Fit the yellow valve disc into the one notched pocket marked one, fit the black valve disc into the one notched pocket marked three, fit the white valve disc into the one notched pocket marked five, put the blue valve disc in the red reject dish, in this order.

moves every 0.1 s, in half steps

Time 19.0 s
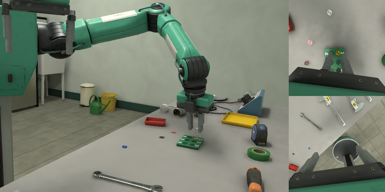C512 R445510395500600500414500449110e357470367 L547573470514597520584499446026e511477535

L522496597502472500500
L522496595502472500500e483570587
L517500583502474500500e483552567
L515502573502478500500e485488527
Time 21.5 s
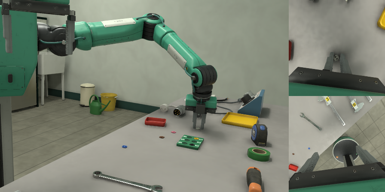C512 R445510395500600500414500449110e357470367 L556582501505597525598500480019e506485556

L496500502498500500494
hold
hold
hold
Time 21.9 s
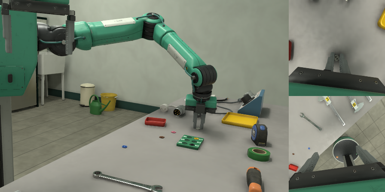C512 R445510395500600500414500449110e357470367 L556582501505597525598500480015e505485556

L496484498500502500500
L492468490500504500500
L481460465500506500500
L470462439500510500500
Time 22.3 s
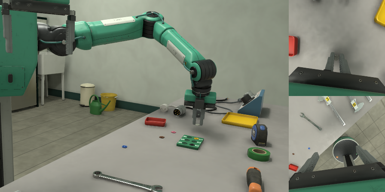C512 R445510395500600500414500449110e357470367 L554577498506597524597500477015e505483555

L467478429500510500500e517546485
L471490433500508500500e521518465
L469496435500508500500e520468441
L463496421500512498500e519442419
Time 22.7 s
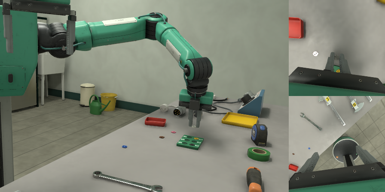C512 R445510395500600500414500449110e357470367 L547574481508597525595500470015e509485548

L460498414500512498500e518446409
L463506419498510500500e516464411
L469512435498510500500
L480516463
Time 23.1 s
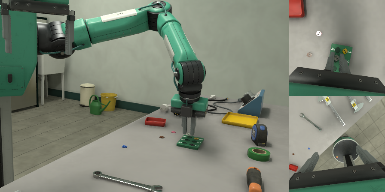C512 R445511395500600500414500449110e357470367 L540577465510596524593500462015e512476530

L491514484498502500500
L496506496
L498500500
hold
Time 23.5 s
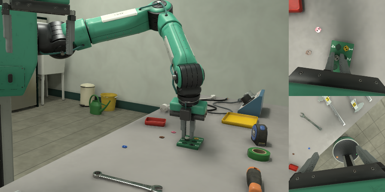C512 R445510395500600500414500449110e357470367 L539579464510597523592500462015e512476527

hold
L498500502
L498504502498502500500
L498506502
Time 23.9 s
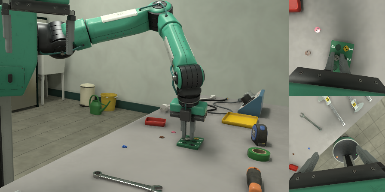C512 R445510395500600500414500449110e357470367 L540579464510597523592499461015e512476528

L498504500
hold
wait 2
L498498502500500500506
hold
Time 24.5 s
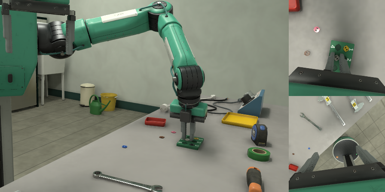C512 R445510395500600500414500449110e357470367 L540580464510597523592500461015e512476527

hold
hold
hold
hold
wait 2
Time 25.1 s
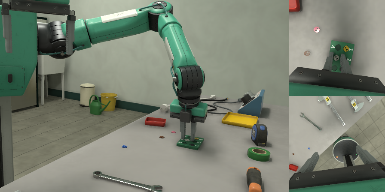C512 R445510395500600500414500449110e357470367 L540580464510597523592500461021e513476527

L494480500500496500500
L486464497500492500505
L455460488500482500500
L425468477500472500500
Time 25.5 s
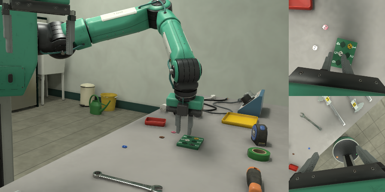C512 R445510395500600500414500449110e357470367 L533574462507597523596500471026e512474528

L405480470500466498500
L399492466500464500500
L397496466500464500500
L395498466500464500500e498484450
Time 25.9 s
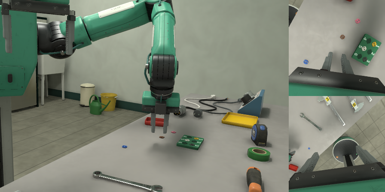C512 R445510395500600500414500449110e357470367 L511572455501597525600499497026e510468520

L395500466500462502500
L397504466498462502500
L409514470498468500500
L425524475500472500500
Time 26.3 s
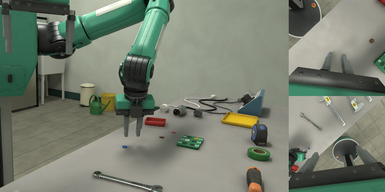C512 R445510395500600500414500449110e357470367 L491575448495597525597499523026e509464509

L455528486500482502500
L482524495498492502500
L496514500498496500500
hold
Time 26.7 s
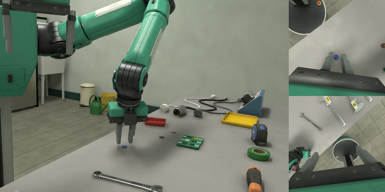C512 R445510395500600500414500449110e357470367 L487579447492597524595500530026e509465503

hold
hold
hold
hold
L500498500
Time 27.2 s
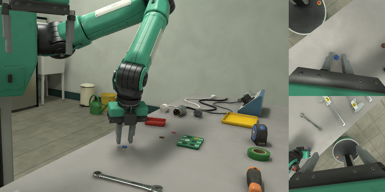C512 R445510395500600500414500449110e357470367 L487579447492597524595500530026e509465503

hold
hold
hold
L496506500
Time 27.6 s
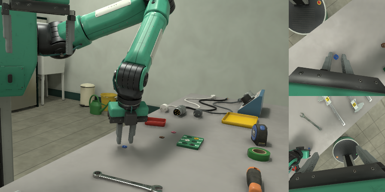C512 R445510395500600500414500449110e357470367 L487579447492597524595500530026e509465503

L496512500500498500500
L498512500
L498510500
hold
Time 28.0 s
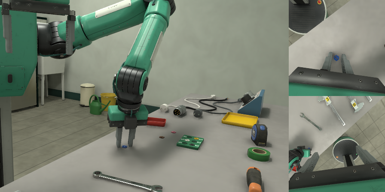C512 R445510395500600500414500449110e357470367 L487582447492597524595500531026e510467501

hold
L498502500500500500492
hold
hold
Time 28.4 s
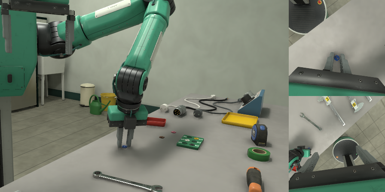C512 R444510395500600500414500449110e357470367 L487582446492597524595501531018e510467501

L500500502
L500500502500500498495
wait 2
L498500502500500500500
hold
